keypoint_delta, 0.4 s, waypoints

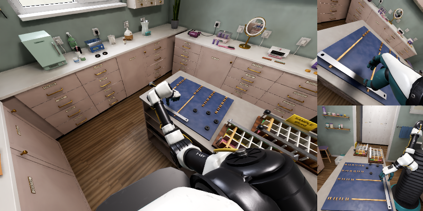R 84 578 550, 1 100 3, 61 -3 79, 37, tips 15 21 125, 24 73 126, 7 73 125, -10 40 66, -22 39 59. Base. Head -26 48. Camera 674, 0 75 67, 100 0 0

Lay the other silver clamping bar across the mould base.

R485563501496500497507500500t500500500i500500500m500500500r500500500l500500500 B500500500
